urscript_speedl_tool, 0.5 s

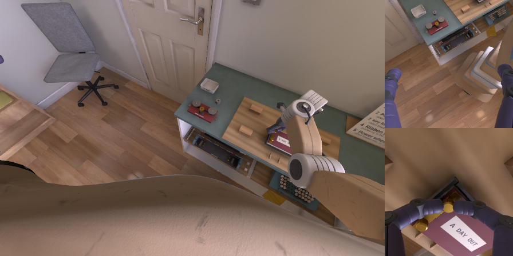R 415 615 302, 0 100 0, 97 0 24, 10, tips 0 -14 130, 0 12 130. L -300 144 143, 56 76 33, 48 2 -88, 126, tips 0 75 146, 0 -74 147. Base. Head 8 62. Camera 668, 0 89 46, 100 0 0

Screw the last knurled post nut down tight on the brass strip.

speedl(in_tool([-0.003, 0.002, 0.001, 0.00, -0.01, 2.22]), a=5) # right
rq_move(255) # right
set_thumb([0.000, 0.000, 0.000]) # right
set_index([0.000, 0.000, 0.000]) # right
speedl(in_tool([0.000, 0.000, 0.000, 0.00, 0.00, 0.00]), a=5) # left
rq_move(0) # left
set_thumb([0.000, 0.000, 0.000]) # left
set_index([0.000, 0.000, 0.000]) # left
set_base([0.000, 0.000, 0.000])
set_head([0.00, 0.00])
